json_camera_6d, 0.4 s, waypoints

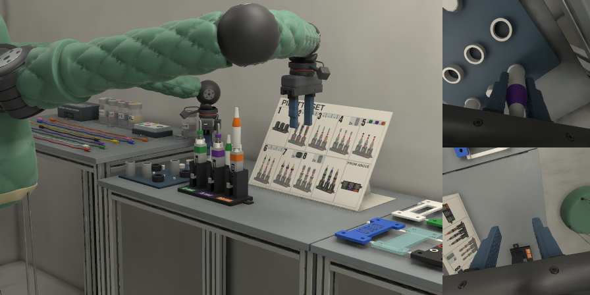R 203 -65 1862, 0 98 21, -71 15 -69, 46. L -46 12 2597, 0 98 21, 13 -21 97, 23. Camera 591, 0 -98 -20
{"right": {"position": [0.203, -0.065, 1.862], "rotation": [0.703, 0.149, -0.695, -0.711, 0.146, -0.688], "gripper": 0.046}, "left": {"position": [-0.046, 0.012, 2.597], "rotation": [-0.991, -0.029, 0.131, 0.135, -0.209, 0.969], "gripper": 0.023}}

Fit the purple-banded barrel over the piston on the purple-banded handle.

{"right": {"position": [0.203, -0.065, 1.862], "rotation": [0.703, 0.149, -0.695, -0.711, 0.146, -0.688], "gripper": 0.046}, "left": {"position": [-0.046, -0.004, 2.593], "rotation": [-0.991, -0.028, 0.132, 0.135, -0.209, 0.969], "gripper": 0.000}}
